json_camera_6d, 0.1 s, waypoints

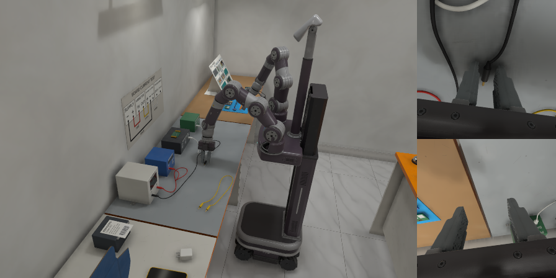R 258 -235 2228, -43 72 54, -25 48 -84, 60. L -18 132 1873, -8 96 25, 97 13 -20, 25. Base. Camera 1869, 2 -86 -50
{"right": {"position": [0.258, -0.235, 2.228], "rotation": [0.867, 0.498, 0.024, -0.252, 0.478, -0.841], "gripper": 0.060}, "left": {"position": [-0.018, 0.132, 1.873], "rotation": [0.229, -0.227, 0.947, 0.970, 0.135, -0.202], "gripper": 0.025}, "base": [0.000, 0.000, 0.000]}

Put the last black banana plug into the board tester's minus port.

{"right": {"position": [0.257, -0.235, 2.227], "rotation": [0.867, 0.498, 0.023, -0.252, 0.478, -0.841], "gripper": 0.060}, "left": {"position": [-0.018, 0.133, 1.873], "rotation": [0.242, -0.225, 0.944, 0.967, 0.139, -0.215], "gripper": 0.000}, "base": [0.000, 0.000, 0.000]}
